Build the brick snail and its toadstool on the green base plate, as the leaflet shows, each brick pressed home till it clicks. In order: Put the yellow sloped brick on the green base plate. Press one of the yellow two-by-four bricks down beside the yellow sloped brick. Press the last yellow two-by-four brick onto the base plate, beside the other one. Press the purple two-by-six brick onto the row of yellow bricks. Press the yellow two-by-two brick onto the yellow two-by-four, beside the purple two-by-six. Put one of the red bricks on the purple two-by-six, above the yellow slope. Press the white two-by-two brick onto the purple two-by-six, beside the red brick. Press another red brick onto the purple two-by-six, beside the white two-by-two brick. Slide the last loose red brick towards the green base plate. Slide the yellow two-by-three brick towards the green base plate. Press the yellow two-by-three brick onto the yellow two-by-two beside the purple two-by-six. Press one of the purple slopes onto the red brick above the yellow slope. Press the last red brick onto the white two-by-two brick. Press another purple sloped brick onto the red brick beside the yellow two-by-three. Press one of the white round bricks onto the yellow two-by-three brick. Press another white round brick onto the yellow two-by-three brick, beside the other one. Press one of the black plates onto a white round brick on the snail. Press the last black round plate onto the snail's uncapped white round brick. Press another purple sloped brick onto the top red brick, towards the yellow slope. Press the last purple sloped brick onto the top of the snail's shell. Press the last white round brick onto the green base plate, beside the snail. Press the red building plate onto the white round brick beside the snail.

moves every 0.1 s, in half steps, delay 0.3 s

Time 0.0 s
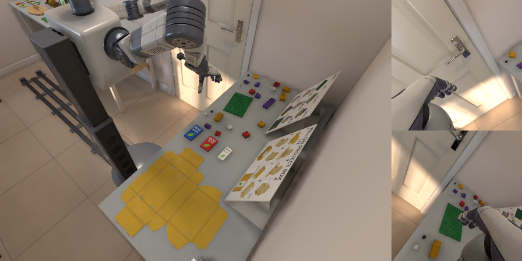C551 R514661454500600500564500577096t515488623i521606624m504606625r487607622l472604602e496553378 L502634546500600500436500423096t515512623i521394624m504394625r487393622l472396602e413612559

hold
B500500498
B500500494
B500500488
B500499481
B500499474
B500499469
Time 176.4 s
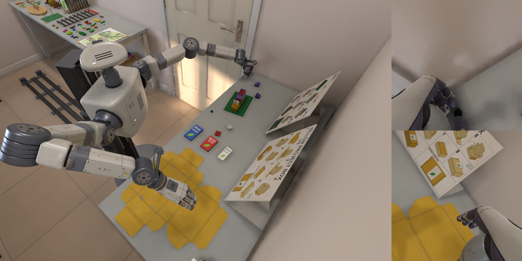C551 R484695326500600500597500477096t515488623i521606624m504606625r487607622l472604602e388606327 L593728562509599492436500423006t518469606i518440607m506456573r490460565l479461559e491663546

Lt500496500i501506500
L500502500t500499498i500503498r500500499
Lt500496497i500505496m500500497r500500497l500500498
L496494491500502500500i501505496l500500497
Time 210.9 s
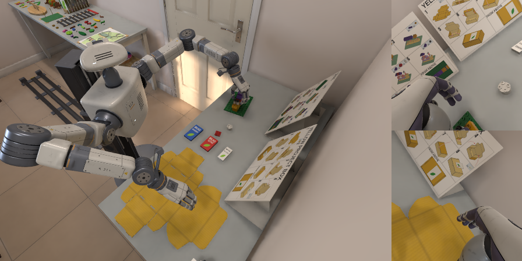C551 R484695326500600500597500477096t515488623i521606624m504606625r487607622l472604602e388606327 L556698461496600496433500574047t515484624i524423625m506423625r490460565l478460558e490650544

L469554425504528495500e529516456
L477554442501520496500l500501501
L484552460501514498500
L491546479501508498500
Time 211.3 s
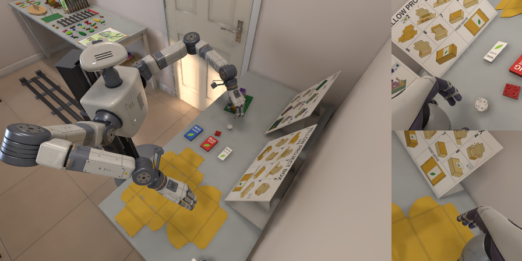C551 R484695326500600500597500477096t515488623i521606624m504606625r487607622l472604602e388606327 L549707443499600500451500587046t515484624i524423625m506423626r490460566l479460559e496652535

L496538491
L499524498
hold
hold
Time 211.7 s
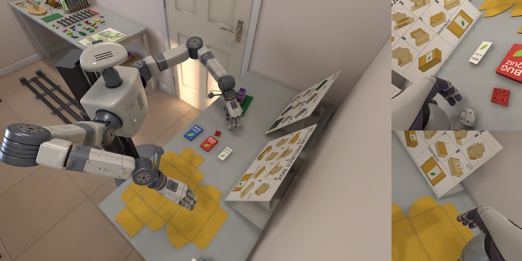C551 R484695326500600500597500477096t515488623i521606624m504606625r487607622l472604602e388606327 L547717438500600500457500590046t515484624i524423625m506423626r490460566l479461560e499656531

hold
L500514500500502500500t500495500i500505500m500505500
L500528500
L500530500i500505500m500505500
L502518501t500496500i500505500m500505500
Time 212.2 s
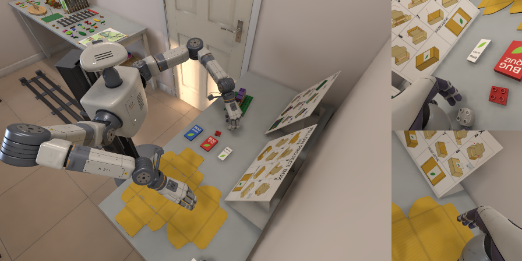C551 R483695326500600500597500477096t515488623i521606624m504606625r487607622l472604602e388606327 L547718438500600500457500590045t515483624i524424625m506424626r490460566l479461560e499657531

Li500505500m500505500
Lt500497500i500505500m500505500
Lt500497500i500505500m500505500
Lt500497500i500505500m500505500
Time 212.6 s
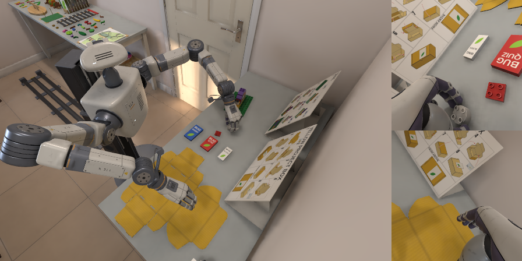C551 R484695326500600500597500477096t515488623i521606624m504606625r487607622l472604602e388606327 L547723438500600500457500590034t515478624i524430625m506430626r490460566l479461560e500659531

Lt500501500i500505500m500506500
L499496502500498500500t501494499i500502499m500503498l500500499
L503476511500494500500t502480495i499507497m500507496r500500498l500500498e493480509
L507454527500486500500t503467490i498511496m500511494r500500497l501500497e486470519
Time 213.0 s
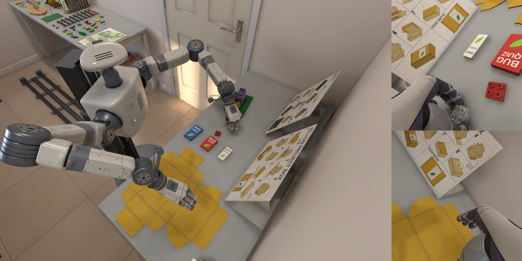C551 R484695326500600500597500477096t515488623i521606624m504606625r487607622l472604602e388606327 L547723438500600500457500590027t515477624i524435626m506435626r490460566l479461560e500659531

L512434553500472500500t503468489i498514496m500514494e472460540
L518426578500458500500t503469489i497516495m499516494r500500497l501499497e462460554
L526424594500448500500i497517494m499516493r500500497e454460560
L527428603499444502500l500500498e453466556
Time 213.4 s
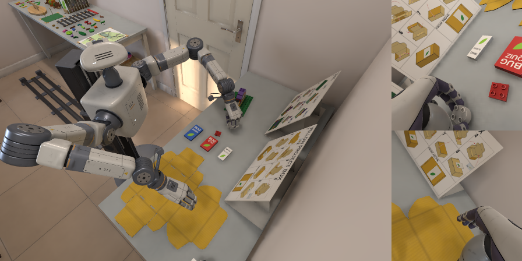C551 R484695326500600500597500477096t515488623i521606624m504606625r487607622l472604602e388606327 L548717441500600500451500587024t515474624i524435625m506436625r490460563l479461558e497654535

L528436608499442502500r500500497l500500498
L530442610500440500500
L529452612500438500500t502469488r500499497l500499498
L529460612502438501500e464486533
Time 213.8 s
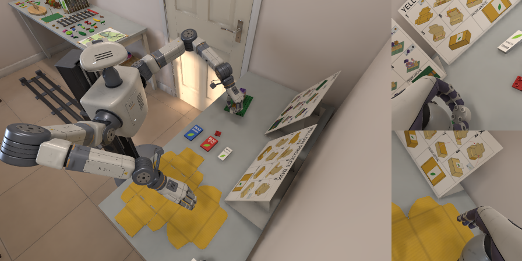C551 R483695326500600500597500477096t515488623i521606624m504606625r487607622l472604602e388607327 L553702460500600499423500564023t516474624i524435625m506436625r491460560l479461555e487647546

L530472610502440501500e470490527
L530486610502440501500r499499499l500499499e475498524
L530510610500440500500e482508520
L529534606500442500500e487514517
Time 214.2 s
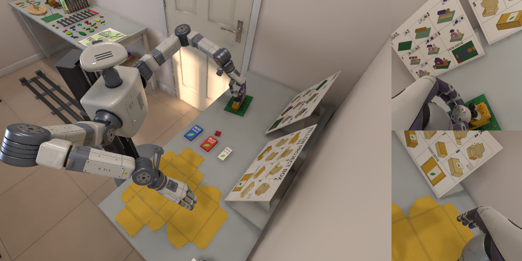C551 R484695326500600500597500477096t515488623i521606624m504606625r487607622l472604602e388607327 L559692483500600499404500526023t515474624i524435625m506436625r491459557l479460553e480645554

L523564589500450500500r500499499l500499499e494524513
L517584567502462501500e500526508
L512590541502478501500e506524502
L507580519501490498500
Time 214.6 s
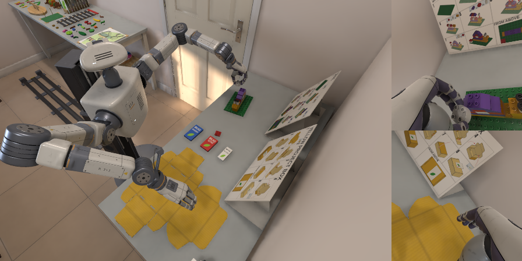C551 R484695326500600500597500477096t515488623i521606624m504606625r487607622l472604602e388606327 L564696505500600499401500486023t515474624i524435625m506436625r490458557l478459552e477648558

L502564507501496498500
L499548502
L500528500
L500514500
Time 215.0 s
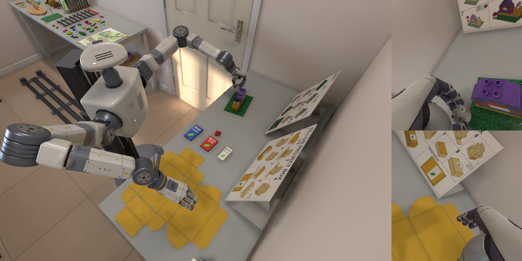C551 R484695326500600500597500477096t515488623i521606624m504606625r487607622l472604602e388607327 L566712512501600499404500471023t515474624i524435625m506436625r490458556l478458551e478653558

hold
hold
hold
L502508501499502504500
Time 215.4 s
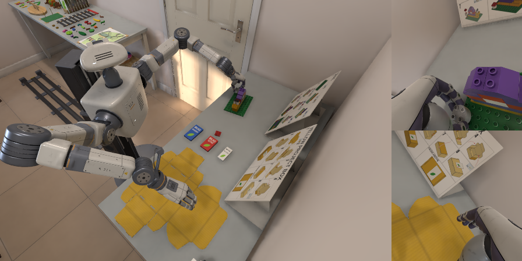C551 R484695326500600500597500477096t515488623i521606624m504606625r487607622l472604602e388607327 L566718513501600499404501471023t515474624i524435625m506436625r490458556l478458551e478654558

L501516502
L501518502501502504500
L501512502
hold
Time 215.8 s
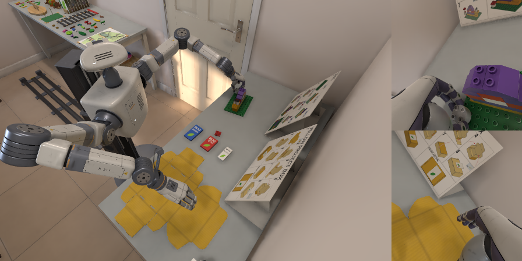C551 R484695326500600500597500477096t515488623i521606624m504606625r487607622l472604602e388607327 L566719513499600499404499472023t515474624i524435625m506436625r490458556l478458551e479654558

L499504502
hold
L498504499
L498504499500500500500
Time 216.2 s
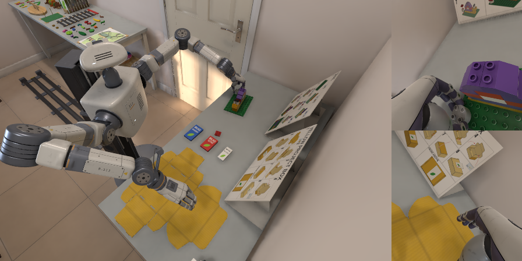C551 R483695326500600500597500477096t515488623i521606624m504606625r487607622l472604602e388607327 L567720513498600499404498472023t515474624i524435625m506436625r490458556l478458551e479655557

L496504501
L498506501
L500512500
L498524501501500502500
L495536503
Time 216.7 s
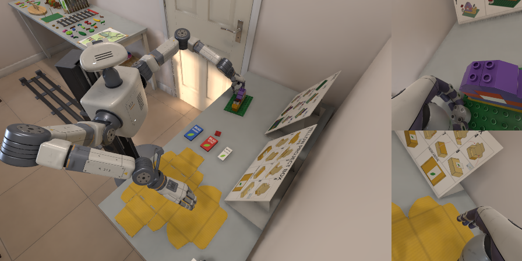C551 R483695326500600500597500477096t515488623i521606624m504606625r487607622l472604602e388607327 L566721513499600499404498473023t515474624i524435625m506436625r490458556l478458551e479655558

L495534503501500504500
L493532502
hold
hold
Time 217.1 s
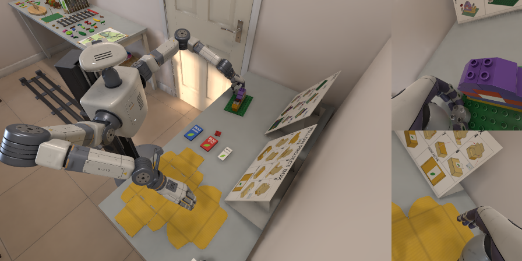C551 R483695325500600500597500477096t515488623i521606624m504606625r487607622l472604602e388606327 L566722513499600499404499473023t515474624i524436625m506436625r490458556l478458551e479655557

L493538504t505462484i497520493m499519492r500499500e502504499
L491544504t505460482m499520491e502504499
Li497521492
L492544506
hold
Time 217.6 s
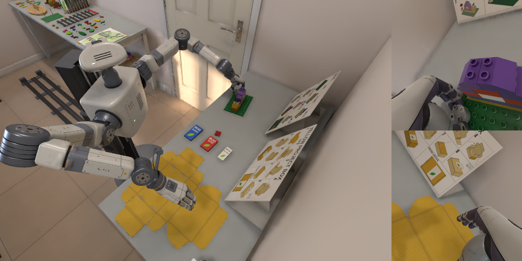C551 R483695325500600500597500477096t515488623i521606624m504606625r487607622l472604602e388606327 L566722513499600499404499473023t514473624i524436625m505436625r490457556l478458551e479655557

hold
L497522503t503479493i498511497m501511496
L501504502501500504500t500501500i500501500m500501500
L503500503499500502500t500502500i500498500m500498500
L501500502t500503500i500495500m500496500
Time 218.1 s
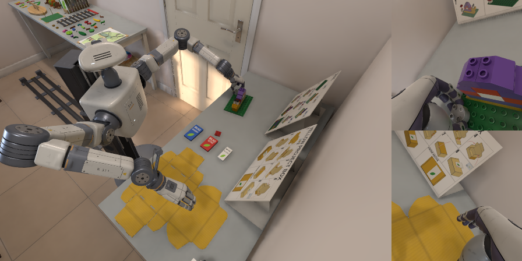C551 R483695325500600500597500477096t515488623i521606624m504606625r487607622l472604602e388606327 L566722513500600499404500473022t514473623i524435625m503436625r490457556l478458551e479655557

L499492502t500506500i500490501m500490500r500501502l500501501
L500482500t501506500i500489500m501492500r500500504l500500503
L500466500t501504500i500494500m502494500r500501504l500501503
L500460500t501501500i500499500r500503504l501502506
